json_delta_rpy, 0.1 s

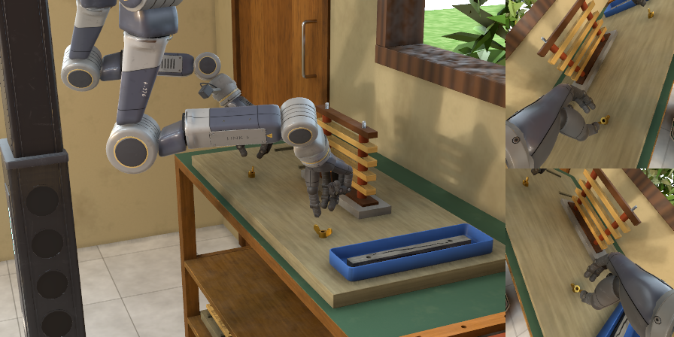R 410 -201 96, 1 1 -100, 84 55 1, 26, tips 15 26 124, 23 68 125, 7 67 126, -10 40 67, -21 39 59. L 420 199 95, 0 0 -100, -80 60 0, 26, tips 15 -26 125, 24 -67 125, 6 -67 125, -10 -40 66, -21 -39 59. Base. Camera -256 -1491 675, 35 88 -32, 93 -38 -2

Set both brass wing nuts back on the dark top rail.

{"right": {"position": {"x": 0.3, "y": -0.3, "z": -2.4}}, "left": {"position": {"x": -0.7, "y": 0.3, "z": -2.3}}}
